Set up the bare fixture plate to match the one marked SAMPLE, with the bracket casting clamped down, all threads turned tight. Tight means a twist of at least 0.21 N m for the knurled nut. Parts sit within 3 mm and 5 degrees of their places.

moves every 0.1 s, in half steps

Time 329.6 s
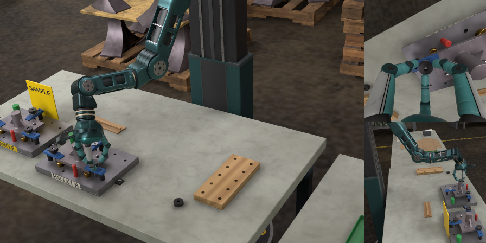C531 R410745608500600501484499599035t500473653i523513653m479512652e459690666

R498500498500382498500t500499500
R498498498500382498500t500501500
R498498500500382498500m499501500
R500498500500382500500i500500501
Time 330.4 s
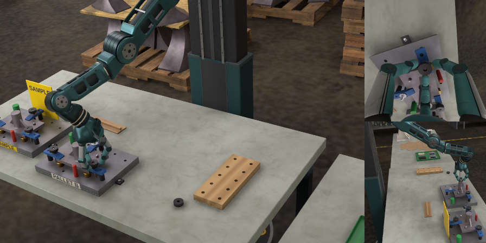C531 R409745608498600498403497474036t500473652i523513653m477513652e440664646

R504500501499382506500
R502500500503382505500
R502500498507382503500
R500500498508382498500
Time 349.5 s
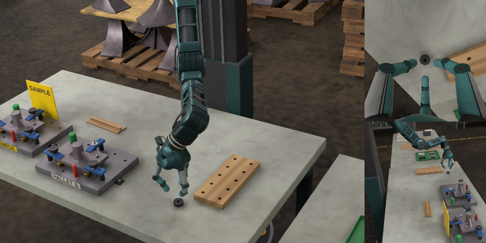C531 R477750574500600501600500499042t500471652i526515652m474515652e493682639

R500512500
hold
R500502500500500500500
hold
hold
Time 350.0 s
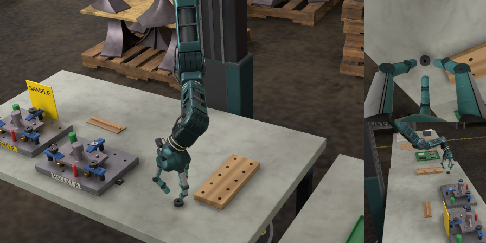C531 R477751574500600500600500499042t500471652i526515652m474515652e493682639

hold
hold
R500518500
R500536498
R500546498
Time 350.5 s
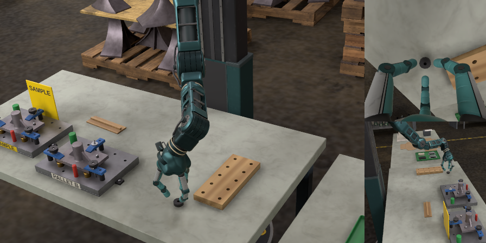C531 R477756574500600500600500499042t500471652i526515652m474515652e493681638

R500542498
R500534500
R500522502
R500510502
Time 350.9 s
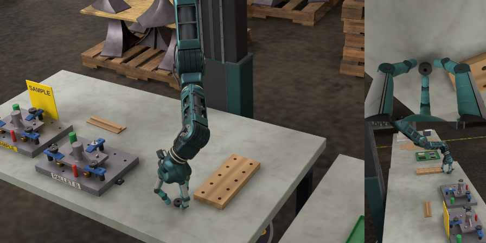C531 R477762574500600500600500499042t500471652i526515652m474515652e493678634

R500504500
hold
hold
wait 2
Rt500505500i495497500m505497500
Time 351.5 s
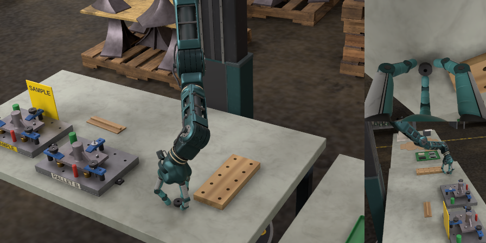C531 R477762574500600500600500499042t500471652i526515652m474515652e493678634

Rt500511500i490494500m510494500
Rt500502500i496498499m504498499
Rt500506497i491495496m509495496
Rt500509495i488493493m513493493
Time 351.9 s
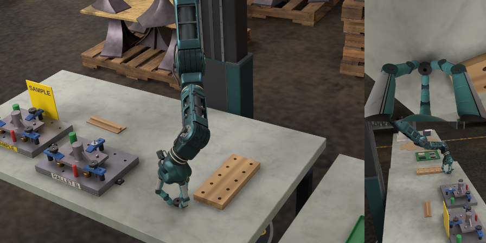C531 R477762574500600500600500499028t500477651i519511651m481511651e493678634

Rt500512495i485492492m515491492
R500490500t500510496i486492493m514492493
R500474500
R500462500
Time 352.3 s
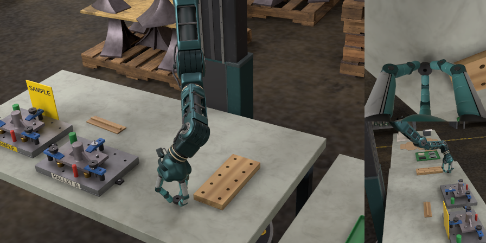C531 R477759574500600500600500499026t500478651i518510651m482511651e493679635

R500460500
R500466500
R500474500
R500484500
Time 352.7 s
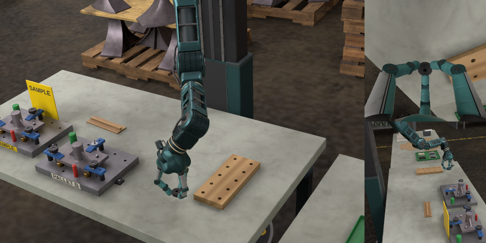C531 R477752574500600500600500499026t500478651i518510651m482511651e493681638

hold
hold
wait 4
R500498498
hold
